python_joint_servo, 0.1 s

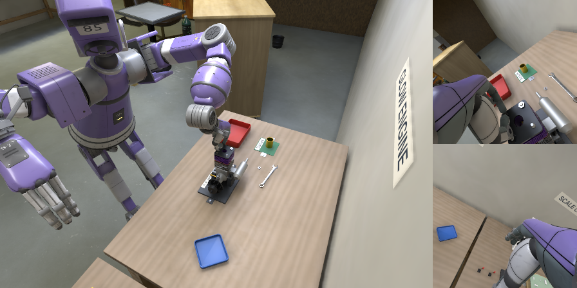R joints 28 112 21 105 105 -72 23, 446 -381 385, 0 0 -100, 100 0 0, 96, tips 15 -12 123, 21 106 124, 4 106 125, -13 107 122. L joints 137 17 -120 96 104 -103 170, 467 124 158, 0 0 -100, 17 -98 0, 0, tips 17 -35 106, 19 -56 108, 7 -45 63, -10 -43 56. Torso joints 440. Base. Camera 876 -425 796, -46 58 -68, 79 61 -1
right.servo_j([0.496, 1.960, 0.374, 1.827, 1.832, -1.259, 0.398])
right.gripper.move(0.096)
right.move_thumb(0.015, -0.012, 0.123)
right.move_index(0.021, 0.106, 0.124)
right.move_middle(0.004, 0.106, 0.125)
right.move_ring(-0.013, 0.107, 0.122)
left.servo_j([2.399, 0.296, -2.091, 1.678, 1.815, -1.797, 2.963])
left.gripper.move(0.000)
left.move_thumb(0.017, -0.035, 0.106)
left.move_index(0.019, -0.056, 0.108)
left.move_middle(0.007, -0.045, 0.063)
left.move_ring(-0.010, -0.043, 0.056)
torso.move(0.440)
base.move(0.000, 0.000, 0.000)

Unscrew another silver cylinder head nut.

right.servo_j([0.498, 1.959, 0.374, 1.828, 1.832, -1.261, 0.399])
left.servo_j([2.408, 0.309, -2.087, 1.732, 1.758, -1.777, 2.886])
left.gripper.move(0.003)
left.move_thumb(0.018, -0.033, 0.106)
left.move_index(0.019, -0.058, 0.108)
left.move_middle(0.007, -0.045, 0.064)
